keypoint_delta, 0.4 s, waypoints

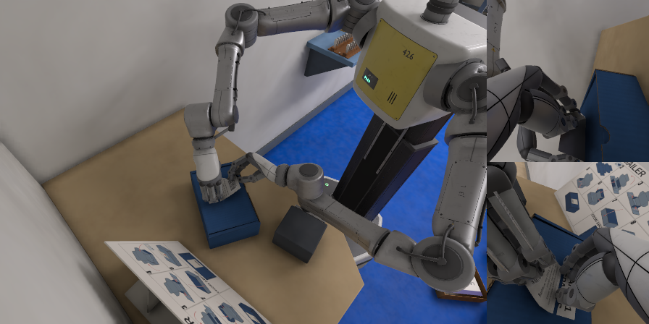R -55 718 481, 6 100 0, 14 -1 -99, 22, tips 15 31 134, 25 70 136, 6 69 135, -11 71 132. L 1 696 514, -78 61 -13, 43 38 -82, 0, tips 18 -46 134, 28 -57 135, 6 -53 134, -11 -52 130. Base. Camera 814, 3 77 64, 100 -4 0

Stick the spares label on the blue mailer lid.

R499507501501499507502500497t500500501i501502501m500505503 L499500500514511475488489524t497522499i499486500m500480501r500485501 B500500500
